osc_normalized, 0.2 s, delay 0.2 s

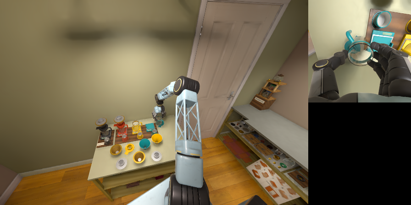R 777 -296 163, 1 0 -100, 20 98 0, 69, tips 0 -44 176, 30 39 178, 0 48 179, -30 37 177. Base. Camera 18 162 1000, 73 -38 -58, -46 -89 0

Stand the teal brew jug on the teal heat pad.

[0.030, 0.094, 0.007, -0.003, -0.005, 0.211, 0.29, 0.000, 0.000, 0.000, 0.000, 0.000, 0.000, 0.000, 0.000, 0.000, 0.000, 0.000, 0.000, 0.000, 0.000, 0.000]
